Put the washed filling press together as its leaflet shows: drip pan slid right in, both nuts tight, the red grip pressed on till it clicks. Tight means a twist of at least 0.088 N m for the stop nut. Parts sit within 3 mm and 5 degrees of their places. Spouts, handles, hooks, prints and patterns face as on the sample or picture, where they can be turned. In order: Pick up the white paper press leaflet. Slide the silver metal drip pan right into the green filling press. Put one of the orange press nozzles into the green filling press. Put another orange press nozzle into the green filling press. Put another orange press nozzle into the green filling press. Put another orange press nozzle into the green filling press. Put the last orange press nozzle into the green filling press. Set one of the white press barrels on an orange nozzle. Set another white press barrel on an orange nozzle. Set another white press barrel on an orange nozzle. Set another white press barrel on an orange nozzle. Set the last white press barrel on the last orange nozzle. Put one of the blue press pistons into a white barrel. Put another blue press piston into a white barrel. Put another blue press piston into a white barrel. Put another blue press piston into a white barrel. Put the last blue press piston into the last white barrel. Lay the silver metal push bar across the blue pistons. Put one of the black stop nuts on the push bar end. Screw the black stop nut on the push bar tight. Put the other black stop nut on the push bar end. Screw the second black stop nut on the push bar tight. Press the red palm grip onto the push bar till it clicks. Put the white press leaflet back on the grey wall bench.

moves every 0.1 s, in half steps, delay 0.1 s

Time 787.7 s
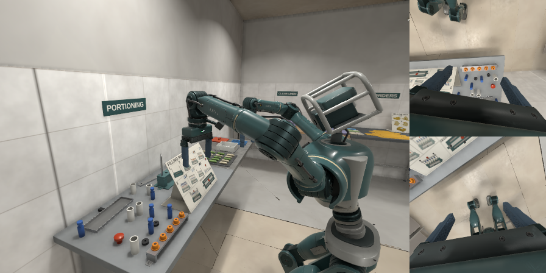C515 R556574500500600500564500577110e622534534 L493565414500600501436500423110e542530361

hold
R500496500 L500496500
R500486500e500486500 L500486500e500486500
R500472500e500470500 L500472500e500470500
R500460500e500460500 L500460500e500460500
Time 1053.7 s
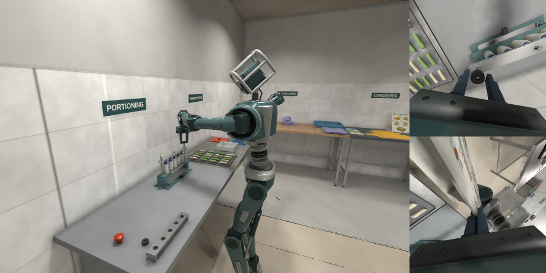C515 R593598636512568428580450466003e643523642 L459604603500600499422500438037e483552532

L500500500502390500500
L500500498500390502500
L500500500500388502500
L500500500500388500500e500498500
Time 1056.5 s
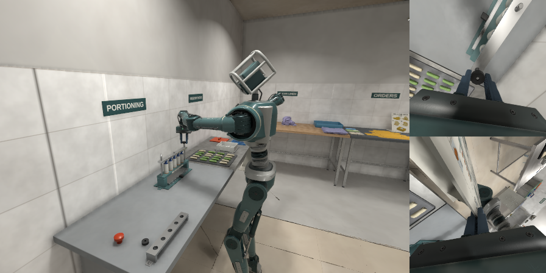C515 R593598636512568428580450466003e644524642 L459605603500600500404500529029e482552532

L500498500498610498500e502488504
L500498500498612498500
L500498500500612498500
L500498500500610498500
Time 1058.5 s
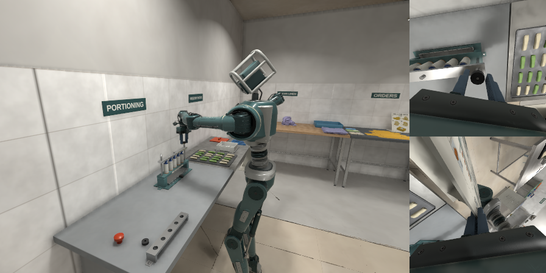C515 R593598636512568428580450466003e643523642 L459605603500600500560500580037e482550532

L502500500500390500500e500500502
L500500498500388502500
L500500498500388502500
L500500500500388500500
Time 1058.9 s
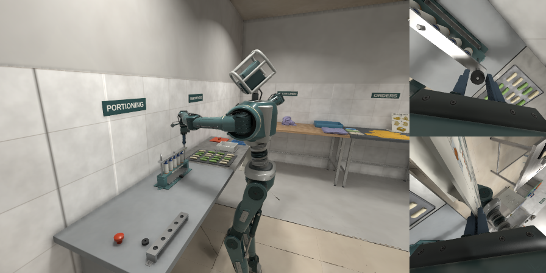C515 R593598636512568428580450466003e643523642 L459605603500600500472500596037e482551532

L500500500500390500500e502500504
L500500500500390500500
L500500500500388502500
L500502500500388500500
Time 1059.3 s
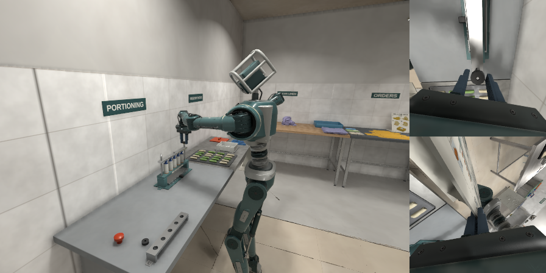C515 R593598636512568428580450466003e643523643 L459605603500600500410500544037e482552532

L502500500500390500500e500498500
L500500500500390502500
L498498500500388502500
L500500500502388500500
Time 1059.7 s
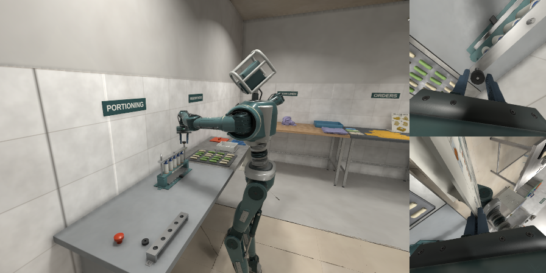C515 R593598636512568428580450466003e643523642 L459605603500600499407500464037e482552532

L500500500502388500500
L500500500500388500500e502502500
L500500500500390500500
L500500500500390502500
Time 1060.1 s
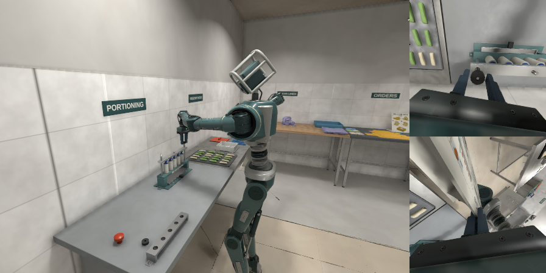C515 R593598636512568428580450466003e643523642 L459605603500600500454500411037e482553532

L500502500500388502500
L502500500500388500500e500498500
L502500500500390500500
L498498500500390502500
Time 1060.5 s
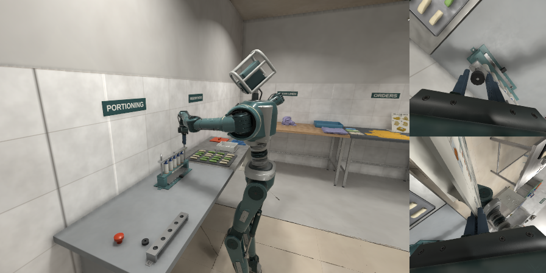C515 R593598636512568428580450466003e643523643 L459605603500600500534499406037e483554532

L500500500500388502500
L500500500502388500500
L500500500502390500500
L500500498500404502488e500504500
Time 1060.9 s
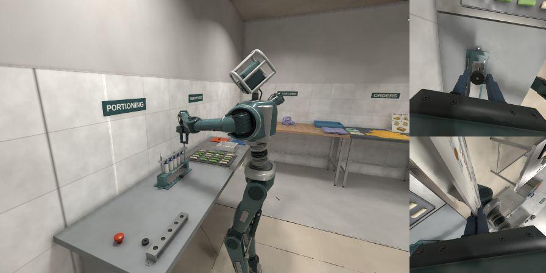C515 R593598636512568428580450466003e643523643 L459605603500600500596500471037e483556532

L502500500500480500500
L500500500500564500500
L500500500500604500500
L500500500500610498500e498492500
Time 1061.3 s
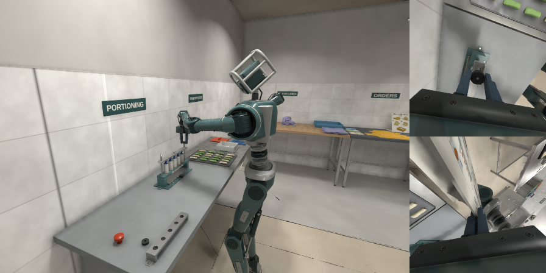C515 R593598636512568428580450466003e643523643 L459605603500600500586500449029e483555532

L500500500500610498495
L500500500500612500500
L500500500498612500500
L500500500498612498500e502492502
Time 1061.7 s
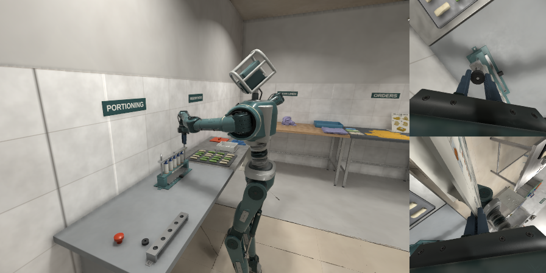C515 R593598636512568428580450466003e643523643 L459605603500600500521500402029e483554532

L500500500498612498500
L500500500498610500500
L500500500498610500500e500492500
L500500500498612500500
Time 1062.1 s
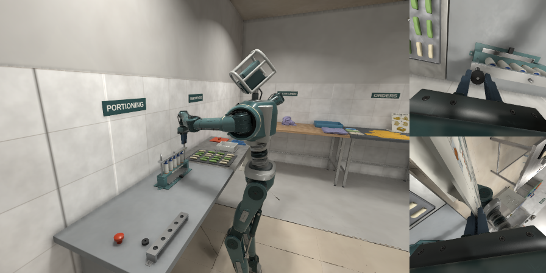C515 R593598636512568428580450466003e643523643 L459605603500600500451500413029e482554532

L500500500498612500500
L500500500498610500500
L500500500500610500500
L500500500500612500500e496488500
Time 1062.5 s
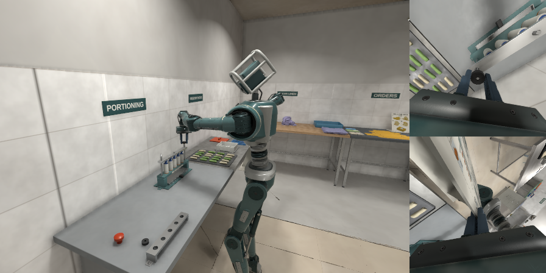C515 R593598636512568428580450466003e643523642 L459605603500600500401500487029e482553532

L500500500498612500500
L500500500498610500500
L500500500500610498500
L500500500500612498500
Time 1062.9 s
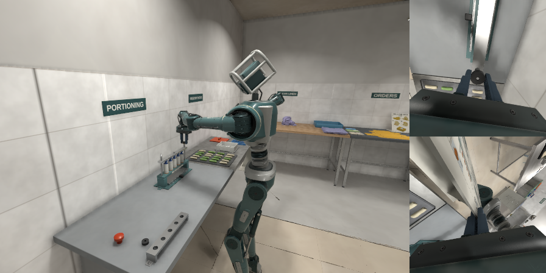C515 R593598636512568428580450466003e643523642 L459605603500600500424500564029e482551532

L500498500500612498500
L500498500498610498500
L500498500498610500500e502492502
L500498500500612500500
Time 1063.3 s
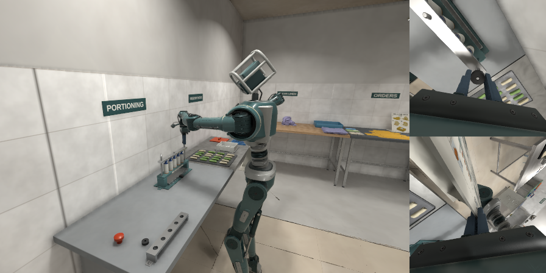C515 R593598636512568428580450466003e643523642 L459605603500600500496500600029e482551532

L500498500500612500500
L500498500498612500500
L500498500498612500500
L500498500500604500500e498492502
